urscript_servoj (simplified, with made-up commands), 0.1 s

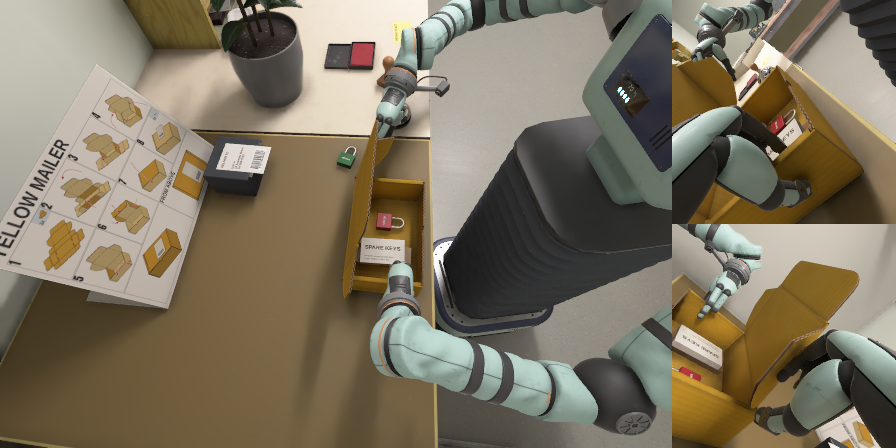R joints 30 51 -29 119 75 -45 9, 466 -108 136, 31 40 -86, 52 69 51, 20, tips 13 16 104, 13 61 106, 5 36 63. L joints 40 34 -20 80 126 -109 -36, 473 156 56, -2 -20 -98, 17 96 -20, 16, tips 13 -19 104, 13 -59 106, 6 -35 60. Torso joints 317. Base. Camera 568 319 680, 1 -44 -90, -99 12 -7
right: servoj([0.5202, 0.8959, -0.5120, 2.0707, 1.3067, -0.7834, 0.1606])
right: rq_move(192)
right: set_thumb([0.013, 0.016, 0.104])
right: set_index([0.013, 0.061, 0.106])
right: set_middle([0.005, 0.036, 0.063])
left: servoj([0.7033, 0.5975, -0.3443, 1.3955, 2.2017, -1.9091, -0.6269])
left: rq_move(205)
left: set_thumb([0.013, -0.019, 0.104])
left: set_index([0.013, -0.059, 0.106])
left: set_middle([0.006, -0.035, 0.060])
set_torso([0.317])
set_base([0.000, 0.000, 0.0000])

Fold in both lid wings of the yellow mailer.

right: servoj([0.5583, 0.8319, -0.5423, 2.0690, 1.2319, -0.8304, 0.2393])
right: rq_move(188)
right: set_thumb([0.013, 0.015, 0.104])
right: set_index([0.013, 0.063, 0.106])
left: servoj([0.7002, 0.5885, -0.3483, 1.3717, 2.1962, -1.9120, -0.6394])
left: rq_move(204)
left: set_index([0.013, -0.060, 0.106])
left: set_middle([0.005, -0.036, 0.069])
set_base([0.000, 0.000, 0.0002])
